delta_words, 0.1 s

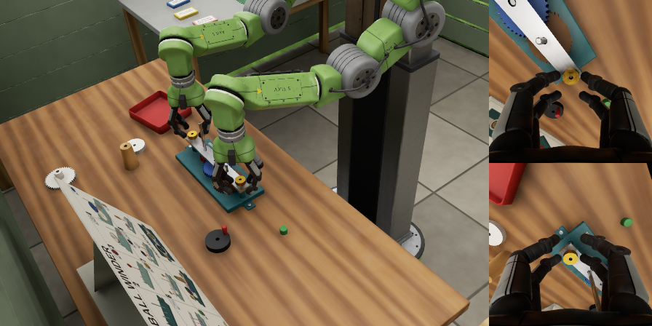R -223 857 1106, 0 100 0, 100 0 -8, 30, tips 18 -23 147, 18 23 147, -18 23 147, -18 -23 146. L -98 858 883, 0 100 0, 100 0 -8, 30, tips 18 23 147, 18 -23 147, -18 -23 147, -18 23 147. Base. Camera 1780, -7 67 74, 100 10 0

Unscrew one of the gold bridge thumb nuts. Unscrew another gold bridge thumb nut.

R right 8 near 4 cw 31 open 1t500501500i500500500m500500500r500500500 L left 9 away 3 cw 31 close 1t500500500m500500500r500500500 B500500500
